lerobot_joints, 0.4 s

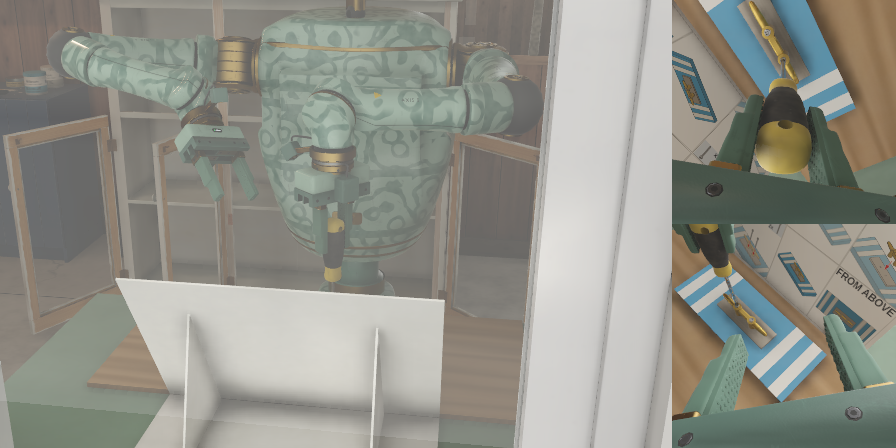R joints 114 65 -112 139 -135 47 -161, 435 -142 292, 55 52 -65, 79 -58 20, 60. L joints 95 15 -88 87 126 -112 -25, 479 26 232, 0 0 -100, -73 68 0, 32. Torso joints 374. Base. Camera 1629 221 681, -93 -15 -34, -16 99 0
{"right_j1.pos": 113.5, "right_j2.pos": 64.7, "right_j3.pos": -111.7, "right_j4.pos": 138.6, "right_j5.pos": -134.9, "right_j6.pos": 47.3, "right_j7.pos": -161.2, "right_grip.pos": 54, "left_j1.pos": 94.7, "left_j2.pos": 14.6, "left_j3.pos": -88.0, "left_j4.pos": 86.5, "left_j5.pos": 126.0, "left_j6.pos": -111.8, "left_j7.pos": -24.6, "left_grip.pos": 30, "t1.pos": 374.3, "forward.pos": 0.0, "left.pos": 0.0, "turn_left.pos": 0.0}

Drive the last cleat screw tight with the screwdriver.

{"right_j1.pos": 113.5, "right_j2.pos": 64.5, "right_j3.pos": -111.7, "right_j4.pos": 138.5, "right_j5.pos": -134.9, "right_j6.pos": 47.2, "right_j7.pos": -161.2, "right_grip.pos": 54, "left_j1.pos": 87.7, "left_j2.pos": 14.0, "left_j3.pos": -79.0, "left_j4.pos": 86.6, "left_j5.pos": 123.6, "left_j6.pos": -122.0, "left_j7.pos": -72.6, "left_grip.pos": 21, "t1.pos": 374.2, "forward.pos": 0.0, "left.pos": 0.0, "turn_left.pos": 0.0}
